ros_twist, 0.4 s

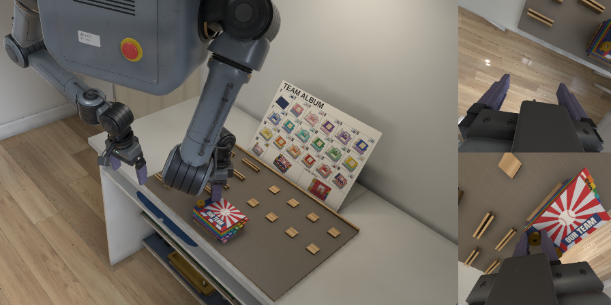R 217 -144 74, 0 0 -100, -89 -45 0, 26. L 93 85 165, 17 -3 -99, -22 -98 0, 94. Base. Camera -803 -502 1053, 76 24 -60, 36 -93 8

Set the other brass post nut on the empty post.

right_twist: {linear: {x: -0.003, y: 0.000, z: 0.000}, angular: {x: 0.01, y: 0.01, z: -1.58}}
right_gripper: {position: 0.037}
left_twist: {linear: {x: 0.000, y: 0.000, z: 0.000}, angular: {x: 0.00, y: 0.00, z: 0.00}}
left_gripper: {position: 0.094}
cmd_vel: {linear: {x: 0.000, y: 0.000}, angular: {z: 0.000}}
